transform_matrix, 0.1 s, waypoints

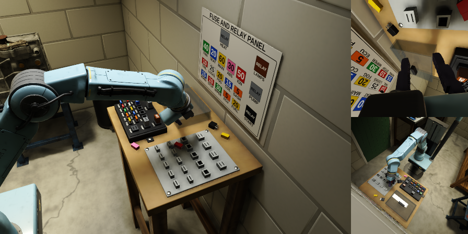R 745 58 953, 49 26 -83, -87 5 -50, 38. Base. Camera 425 -567 1509, 31 71 -63, 92 -40 0
matrix: 0.090 -0.867 0.490 0.745 -0.965 0.046 0.260 0.058 -0.248 -0.496 -0.832 0.953; gripper: 0.038
base: 0.000 0.000 0.000

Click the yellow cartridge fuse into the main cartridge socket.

matrix: -0.324 -0.782 0.533 0.822 -0.752 0.555 0.357 0.008 -0.574 -0.285 -0.768 0.937
base: 0.001 0.000 0.000
